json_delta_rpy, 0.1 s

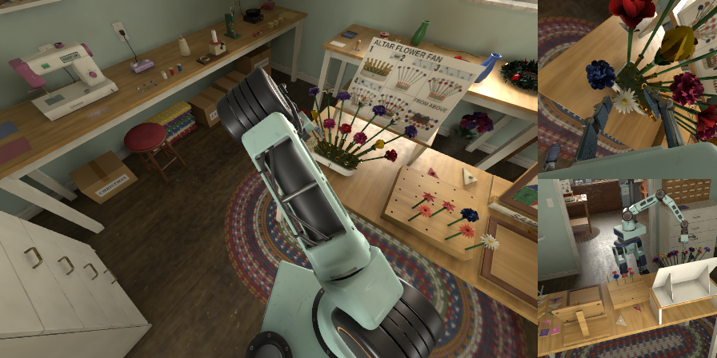R 642 172 166, 48 -40 -78, 51 -59 62, 70. Base. Camera -12 158 787, 54 18 -82, 32 -95 0

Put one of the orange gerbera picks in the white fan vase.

{"arm": {"position": {"x": -3.6, "y": 3.7, "z": 6.4}}}
